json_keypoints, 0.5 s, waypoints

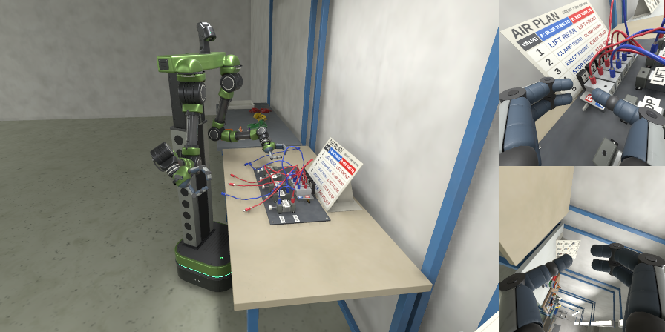R 403 -612 282, 97 18 -16, 8 42 91, 24, tips 0 -21 130, 12 20 130, -12 20 131. L 485 123 153, 94 -24 -24, -32 -85 -41, 24, tips 0 21 129, 12 -20 131, -12 -20 131. Base. Camera 961 -1466 804, -37 83 -40, 91 41 0
{"right": {"points": [286.2, -633.4, 301.1, 401.0, -620.9, 261.6, 404.3, -602.7, 301.5], "thumb": [0.0, -21.2, 129.6], "index": [11.5, 19.8, 130.5], "middle": [-11.5, 19.9, 130.7]}, "left": {"points": [372.1, 151.5, 181.0, 478.0, 104.0, 143.5, 492.1, 141.6, 161.8], "thumb": [0.0, 21.4, 129.4], "index": [11.5, -19.9, 131.0], "middle": [-11.5, -19.7, 130.8]}, "base": [0.0, 0.0, 0.000]}

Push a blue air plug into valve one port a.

{"right": {"points": [286.5, -633.1, 301.3, 401.2, -620.7, 261.6, 404.5, -602.3, 301.7], "thumb": [0.0, -21.5, 129.1], "index": [11.5, 19.9, 130.4], "middle": [-11.5, 20.3, 130.4]}, "left": {"points": [379.3, 242.3, 241.3, 479.9, 199.5, 187.0, 497.9, 224.8, 218.2], "thumb": [0.0, 21.5, 129.4], "index": [11.5, -19.5, 130.8], "middle": [-11.5, -19.1, 130.6]}, "base": [0.0, 0.1, 0.000]}
